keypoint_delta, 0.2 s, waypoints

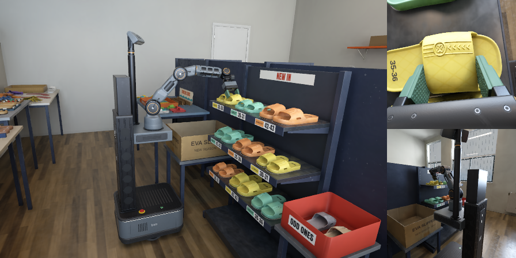R 292 256 1802, 27 78 -56, -92 5 -38, 69. Base. Camera 1375, 1 27 96, 100 -3 0

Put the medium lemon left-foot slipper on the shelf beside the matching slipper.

R500501500520499508480501492 B500500500
